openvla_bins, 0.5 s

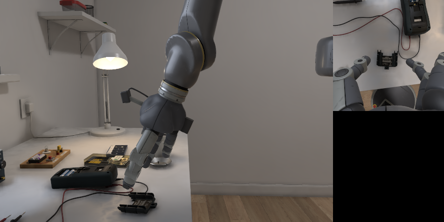R -60 128 658, -39 89 22, 22 -14 97, 96, tips 0 -61 176, 30 124 158, 0 59 178, -30 125 157. Camera 313, 0 -99 -15

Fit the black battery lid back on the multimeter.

128 140 129 128 128 128 155 128 130 128 128 128 128 128 126 128 128 128 128
